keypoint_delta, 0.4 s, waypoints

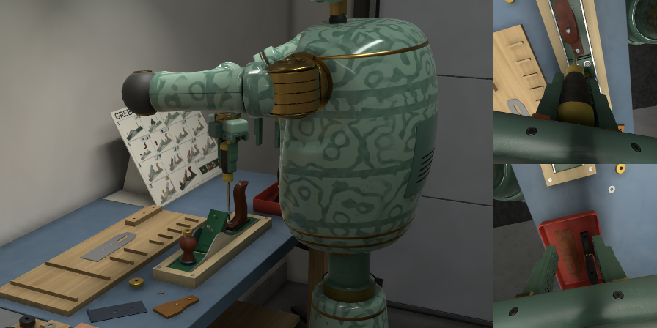R 59 524 1879, 0 100 0, -89 0 45, 44. L -46 536 1706, 0 100 0, 57 0 -82, 29. Base. Camera 1616, 0 30 95, 100 0 0

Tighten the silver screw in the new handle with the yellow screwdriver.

R500500501 L498500499515499537494500457 B500500500
